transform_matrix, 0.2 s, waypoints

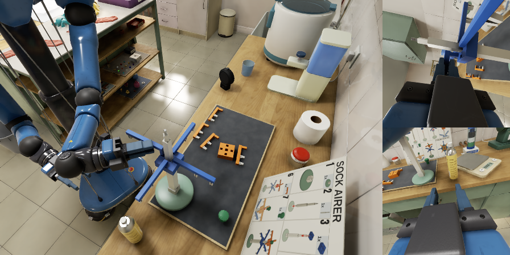R 554 -128 1153, 92 30 -26, 32 -95 0, 45. L 709 81 1313, 46 89 0, 0 0 -100, 13. Base. Camera 1063 -72 1832, -48 44 -76, 68 73 0
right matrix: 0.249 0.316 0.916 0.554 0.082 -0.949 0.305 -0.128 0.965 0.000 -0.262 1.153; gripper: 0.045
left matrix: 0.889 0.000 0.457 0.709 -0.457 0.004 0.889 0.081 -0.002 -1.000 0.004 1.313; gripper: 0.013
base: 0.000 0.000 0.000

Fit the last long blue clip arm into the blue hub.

left matrix: 0.889 -0.003 0.458 0.709 -0.458 0.003 0.889 0.082 -0.003 -1.000 0.001 1.312; gripper: 0.000
